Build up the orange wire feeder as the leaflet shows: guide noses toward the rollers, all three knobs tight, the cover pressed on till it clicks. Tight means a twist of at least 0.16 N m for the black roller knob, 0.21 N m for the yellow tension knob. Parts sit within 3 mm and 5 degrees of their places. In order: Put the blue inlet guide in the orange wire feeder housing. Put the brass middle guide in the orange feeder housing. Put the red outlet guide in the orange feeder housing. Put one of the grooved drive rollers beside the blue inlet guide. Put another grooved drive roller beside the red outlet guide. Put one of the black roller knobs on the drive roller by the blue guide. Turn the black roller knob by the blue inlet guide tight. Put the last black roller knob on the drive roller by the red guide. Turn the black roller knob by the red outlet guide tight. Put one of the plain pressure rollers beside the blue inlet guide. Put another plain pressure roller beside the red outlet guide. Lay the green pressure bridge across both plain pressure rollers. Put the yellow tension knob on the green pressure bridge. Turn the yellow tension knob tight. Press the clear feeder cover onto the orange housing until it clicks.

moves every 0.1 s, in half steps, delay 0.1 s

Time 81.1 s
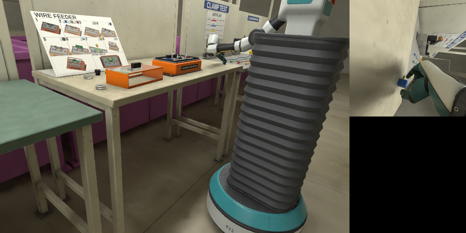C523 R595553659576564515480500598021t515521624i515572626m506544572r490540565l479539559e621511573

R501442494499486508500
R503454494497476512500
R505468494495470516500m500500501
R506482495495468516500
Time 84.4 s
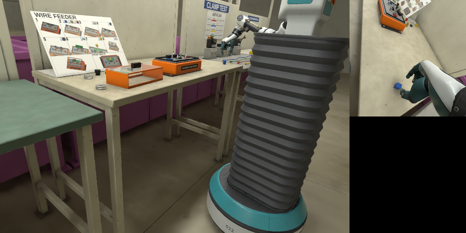C523 R597543659499600500402499480021t515521624i515572626m506544574r490541566l478539560e662509600

R498536496500494498500
R498546496
R500542498
R500534496
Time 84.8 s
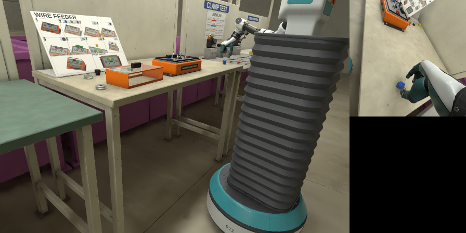C523 R597552659500600499403500477020t515522624i515572626m506544574r490541566l478539560e659510599

R500524496
R500510496
R500502498
hold
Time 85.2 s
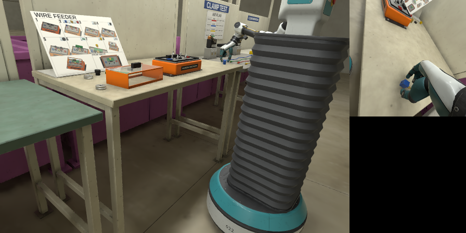C523 R597555658500600500403500477020t515522624i515572626m506544574r490541566l478539560e659510598

R500496498
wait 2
Rt500504500i500494499
hold
Rt500504500i500495500
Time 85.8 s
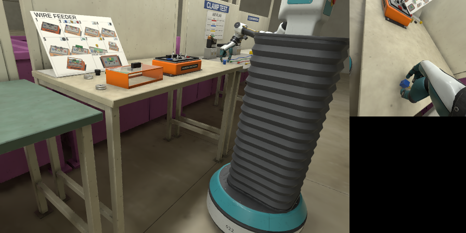C523 R597555659500600500403500477015t515525624i515568625m506544574r490541566l478539560e659510598

Rt500503500i500497500
Rt500503500i500496500
Rt500503500i500496500
Rt500504500i500496500
